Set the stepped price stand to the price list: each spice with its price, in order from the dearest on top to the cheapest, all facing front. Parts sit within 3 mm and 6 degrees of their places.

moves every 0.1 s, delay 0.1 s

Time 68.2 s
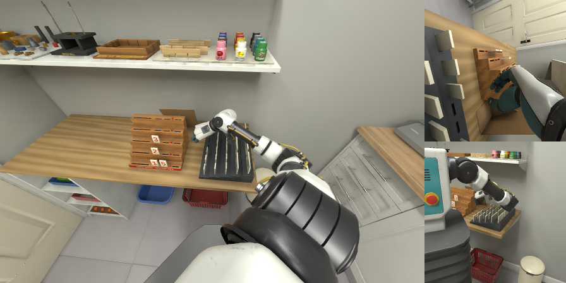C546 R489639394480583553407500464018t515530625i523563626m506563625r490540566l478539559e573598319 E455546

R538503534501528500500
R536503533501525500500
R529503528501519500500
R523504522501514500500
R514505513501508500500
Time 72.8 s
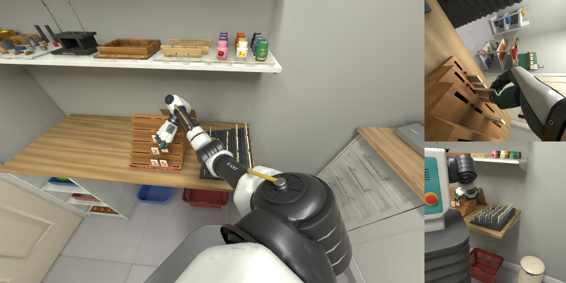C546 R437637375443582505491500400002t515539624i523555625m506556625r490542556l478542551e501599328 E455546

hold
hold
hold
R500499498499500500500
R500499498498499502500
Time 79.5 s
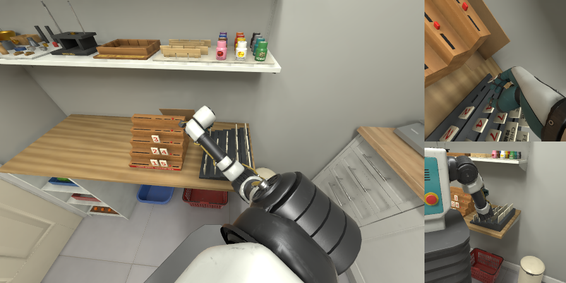C546 R493633397512599506489495599018t515530625i524563626m506563625r490541566l478539559e534622312 E455546

R521502510500534504500
R521502510501533504500
R521502509502533504500
R521501509503533504500
R520501509503534504500
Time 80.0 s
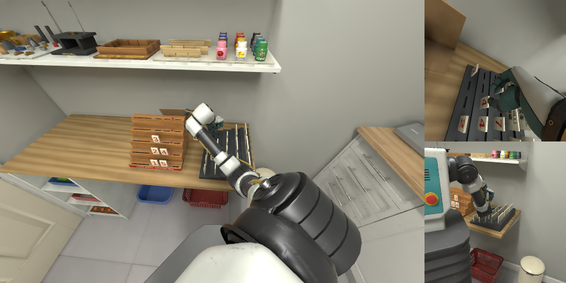C546 R504635402506600502545496589018t515530625i524563626m506563625r490541566l478539559e530619315 E455546

R520501508503534504500
R520501508504534503500
R520501508505533502500
R519502508505534502500
R519502507505534502500
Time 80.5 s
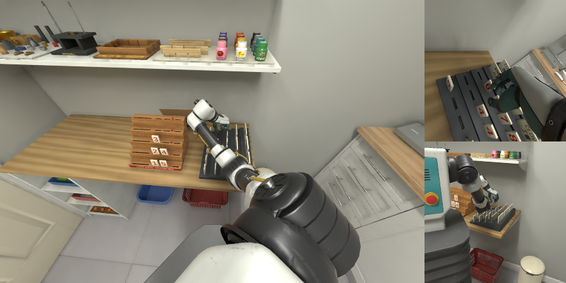C546 R514636407502600506587495549018t515530625i524563626m506563625r490541566l478539559e525614321 E455546

R518502507505532501500
R516501506505529500500
R510500503503518500500
hold
hold
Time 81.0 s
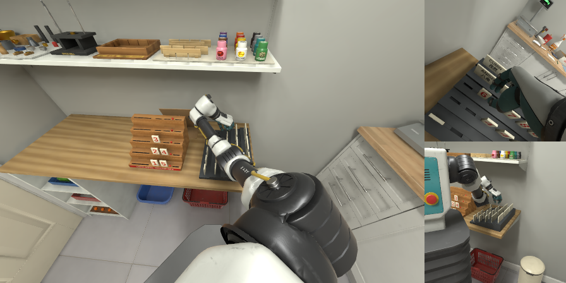C546 R521638410504599511600495506018t515530625i524563626m506563625r490541566l478539559e519606327 E455546

hold
R505500501502507500500
R510503504503513500500
R511505504502513500500
R508506502501507500500
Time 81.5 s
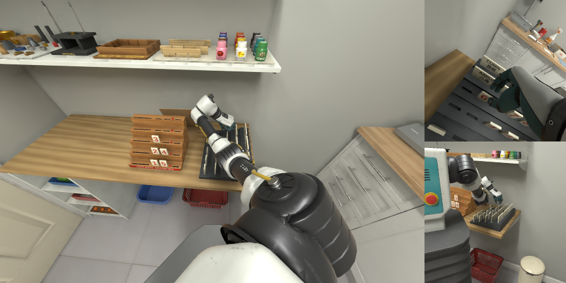C546 R524639412505599513600495495018t515530625i524563626m506563625r490541566l478539559e518605329 E455546

R504503500
hold
hold
hold
R499505499
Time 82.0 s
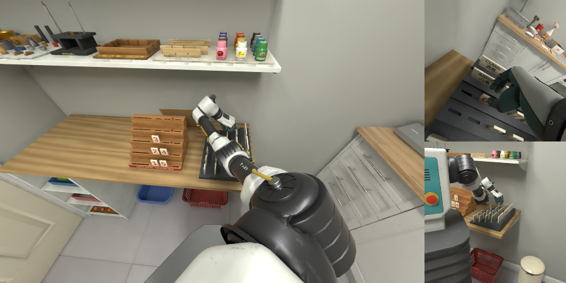C546 R525641412506599514600495491018t515530625i524563626m506563625r490541566l478539559e518603330 E455546

R499512499t500506500i500494500m500495500
R499518499
R500518498i500494500m500495500
R500514498t500505500i500494500m500495500
R500508498t500505500i500494500m500495500
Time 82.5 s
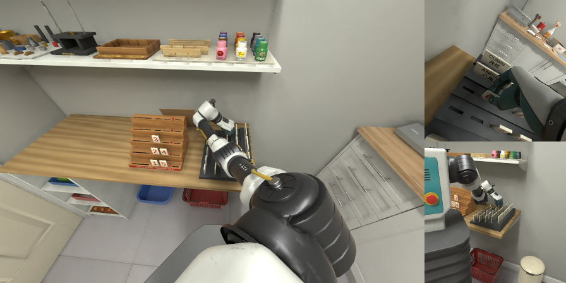C546 R525649412506599513600495492006t515536625i524557626m506557625r490541566l478539559e516604329 E455546

R500503498t500505500i500494500m500495500
R500500498t500503499i499497499m500499499
Rt500507497i499496498m500498498r500500499l501500499
Rt501512495i498494497m500496497r500500497l501500497
R500494498t501513495
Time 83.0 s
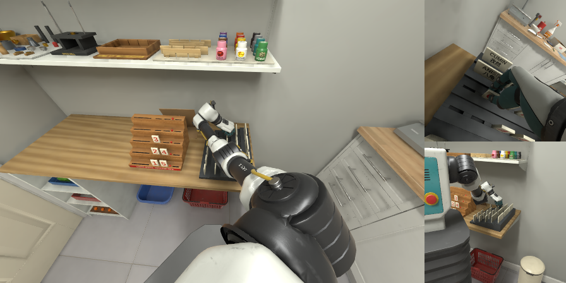C546 R525650413506599514600495491003t515537625i524554626m506555625r490541565l479539559e516604329 E455546

R499489498r500500497
R497481497i498493497m499495498r500500497l501501497
R492475494500498500500
R483471490500492500500r500500497
R472471485500486500500r500500497l500500498
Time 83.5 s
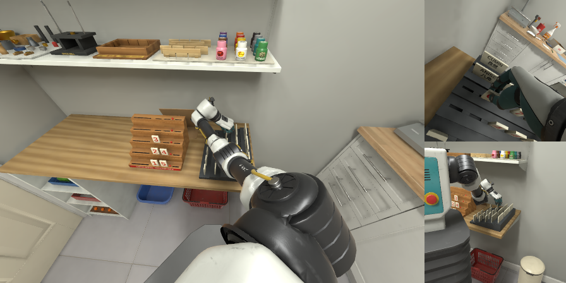C546 R523643411506599514600495493002t515538624i524554626m506555625r490541561l479540554e517604329 E455546

R462470480500481500500
R455470477500477499500
R452472476501473499500r499501498l500501499
R450474476501471500500
R450477476500469500500
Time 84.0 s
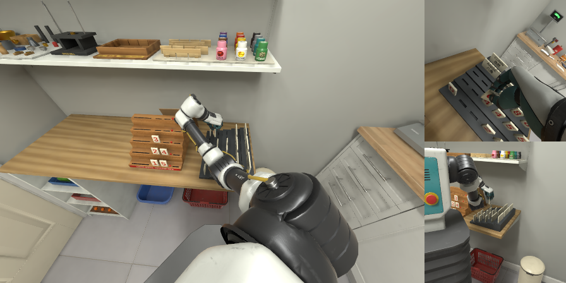C546 R502629402501599516595494531002t515538624i524554626m506555625r490541558l479540552e513612321 E455546

R449478477500467500500r500501499l500501499
R449480477500467500500
R447481477500467500500
R447483478500468500500
R445486479499469500500
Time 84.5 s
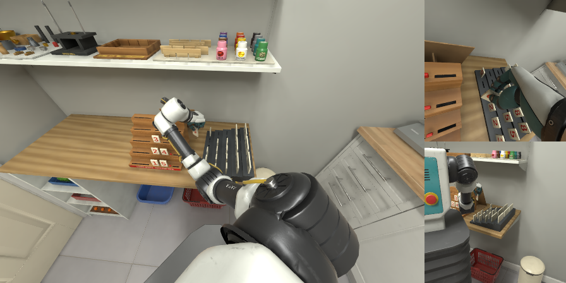C546 R476620391493599513564494577002t515538624i524554626m506555625r490542556l478541551e501617310 E455546

R444491483499472500500
R443496488500473501500
R444503495500476501500
R448510500500479501500
R459517503500484501500
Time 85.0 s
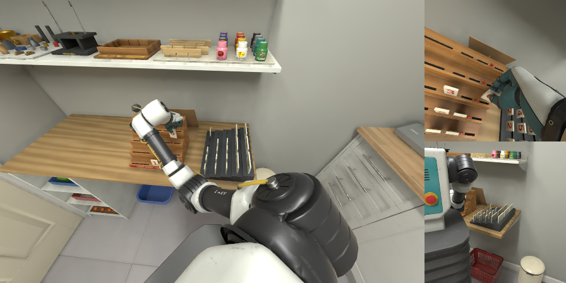C546 R446619386488599508520495598002t515538624i524554626m506555625r490542556l478541551e486613301 E455546

R472520503500489501500
R486517502500494501500
R495512500t503511497r500501499
R500506499
R501502499501500500500
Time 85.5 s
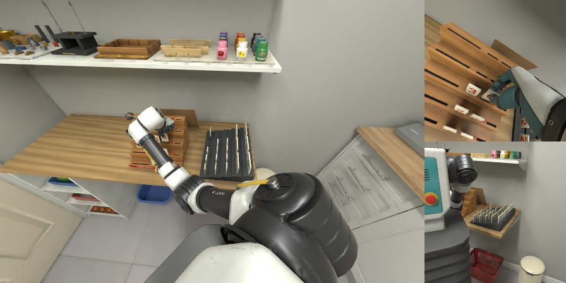C546 R438627387486599506509496599002t515538624i524554626m506555625r490543556l478541551e485614300 E455546

R500499499
hold
hold
R500498498500501499500
R499499497500502498500
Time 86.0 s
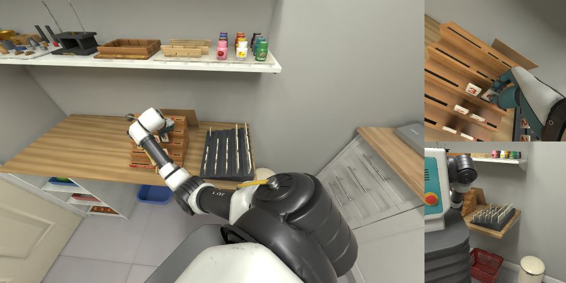C546 R438627387487599506509495599002t515538624i524554626m506555625r490543556l478541551e485614300 E455546

R499500497500502497500
hold
R500500498
R500502499
R500504499
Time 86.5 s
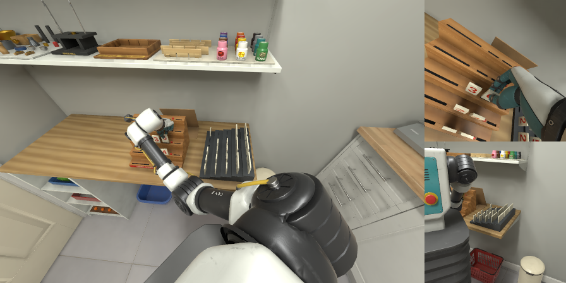C546 R438628387490599507511495599002t515538624i524554626m506555625r490543556l478541551e484613299 E455546

R500505499
R500505498
R500505498
R500504498
R500502498
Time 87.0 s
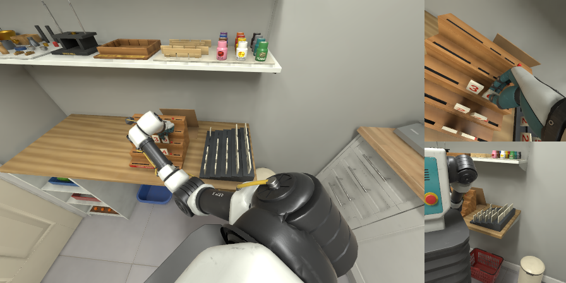C546 R438631387490599506511495599002t515538624i524554626m506555625r490543556l478541551e485614299 E455546

R500500499
hold
Rt501512496
hold
Rt501508497i499495498m500497498
R500498498t501502500i500499500m500499500
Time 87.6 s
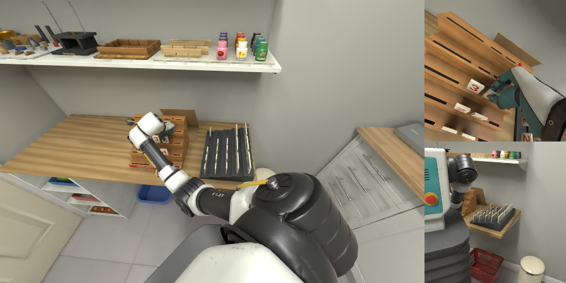C546 R438632387489599507511495599002t515538624i524554626m506555625r490543556l478541551e485614299 E455546

Rt500499500i500501500m500501500
Rt500497500i500503500m500503500
Rt500495500i500506500m500505500r500500501
Rt500495500i500506500m500505500r500497503l501498503
Rt500497500i500504500m500503500r500498506l500498505
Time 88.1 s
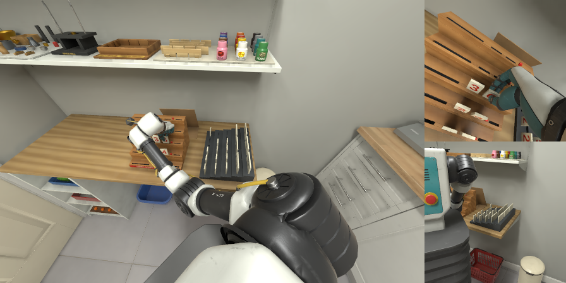C546 R438632387490599507511495599010t515534625i524559626m506559625r490543556l478541551e485614299 E455546

Rr500499504l500499504
Rt500501500r500500503l500500502
R500498498r500500502l500500502
R500497498m501502501
R500494498r500500502
